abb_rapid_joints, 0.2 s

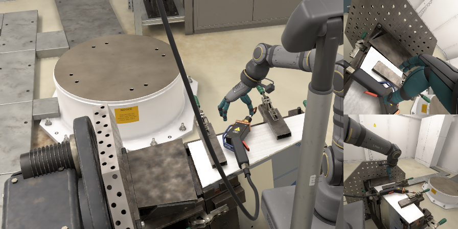R joints 10 2 34 111 29 56 -75, 373 211 1017, 1 -15 -99, 10 98 -15, 70, tips 12 -2 105, 18 81 106, 3 81 105. Torso joints 522. Camera -1010 616 2075, 80 -11 -59, -16 -99 -3
MoveAbsJ [10.2,1.5,33.6,110.7,28.5,55.7,-75.0], vmax, fine, tool0;
g_MoveTo 70.2;
Set_thumb [12.5,-2.0,104.5];
Set_index [18.0,80.8,105.6];
Set_middle [3.4,80.8,105.2];
Set_torso [521.9];

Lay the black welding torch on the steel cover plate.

Stop;
